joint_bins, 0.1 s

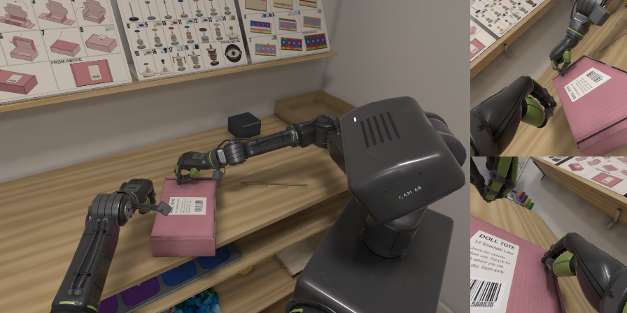R joints 90 45 -100 98 36 -32 63, 623 -118 836, 39 19 -90, 82 38 43, 0, tips 15 54 119, 22 49 125, 5 41 117, -10 43 57, -22 42 52. L joints 79 40 -72 95 82 -44 -1, 571 49 879, 21 -27 -94, -56 76 -34, 0, tips 14 -40 120, 24 -47 124, 5 -48 124, -10 -40 59, -21 -40 53. Torso joints 263. Base. Camera 27 387 1466, 49 -66 -57, -79 -61 2

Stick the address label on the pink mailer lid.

128 128 128 128 128 128 128 0 128 127 130 128 129 129 128 129 129 128 128 127 128 129 127 128 133 127 153 99 116 170 1 128 126 128 128 129 128 128 128 128 128 128 128 128 128 128 128 128 128 128
